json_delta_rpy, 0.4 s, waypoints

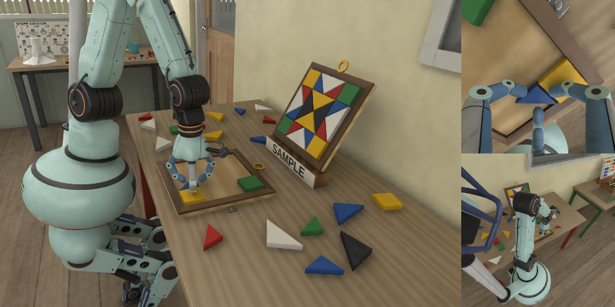R 162 -314 849, 0 0 -100, -97 -26 0, 38, tips 0 -27 133, 23 13 132, -23 13 132. Base. Camera -36 -1009 1323, 36 81 -47, 92 -39 2

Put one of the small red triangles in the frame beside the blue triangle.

{"arm": {"position": {"x": -1.4, "y": -26.3, "z": 23.1}, "rotation": {"roll": 0.1, "pitch": -0.4, "yaw": 2.8}, "thumb": {"thumb_x": 0.0, "thumb_y": 0.1, "thumb_z": 0.1}, "index": {"index_x": 0.0, "index_y": 1.0, "index_z": 0.0}, "middle": {"middle_x": -0.3, "middle_y": 0.1, "middle_z": 0.1}}, "base": {"forward": -0.1, "left": 0.0, "turn_left": 0.0}}
